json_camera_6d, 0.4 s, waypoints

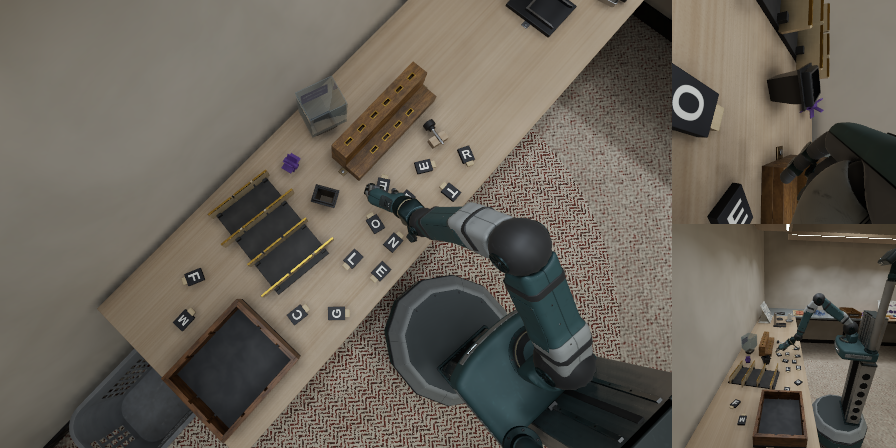R 141 -108 1203, 13 -45 88, -98 -21 4, 39, tips 15 10 125, 16 84 125, 6 44 74. Base. Camera 1221, 0 -19 -98
{"arm": {"position": [0.141, -0.108, 1.203], "rotation": [-0.164, 0.867, 0.470, -0.978, -0.207, 0.040], "gripper": 0.039, "thumb": [0.015, 0.010, 0.125], "index": [0.016, 0.084, 0.125], "middle": [0.006, 0.044, 0.074]}, "base": [0.000, 0.000, 0.000]}

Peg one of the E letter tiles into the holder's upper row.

{"arm": {"position": [0.146, -0.111, 1.206], "rotation": [-0.174, 0.865, 0.470, -0.975, -0.218, 0.041], "gripper": 0.039, "thumb": [0.015, 0.010, 0.125], "index": [0.016, 0.084, 0.125], "middle": [0.006, 0.044, 0.074]}, "base": [0.000, 0.000, 0.000]}
